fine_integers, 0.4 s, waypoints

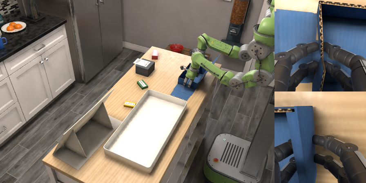R 484 -119 899, 1 10 -99, -2 -99 -10, 3, tips 18 -25 145, 18 -6 141, -18 -6 141, -18 -25 144. L 482 98 906, 20 -7 -98, 3 -100 8, 2, tips 18 8 147, 18 -9 145, -18 -10 146, -18 9 146. Base. Camera 20 1624 2133, 39 -66 -64, -87 -50 -1
48427,-11934,89905,-30396,349,-121,267,1791,-2512,14459,1842,-645,14079,-1842,-641,14095,-1842,-2500,14442,48204,9756,90570,30545,591,2993,195,1844,848,14666,1842,-947,14538,-1842,-956,14551,-1842,869,14576,0,0,0

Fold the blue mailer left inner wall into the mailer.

48395,-11851,89124,-30495,375,18,0,1813,-636,13816,1842,-2842,12615,-1842,-2898,12543,-1842,383,13347,48383,10095,92338,30545,602,2985,4417,1844,3149,14665,1842,-3269,14631,-1842,-3283,14643,-1842,3172,14663,-78,81,0
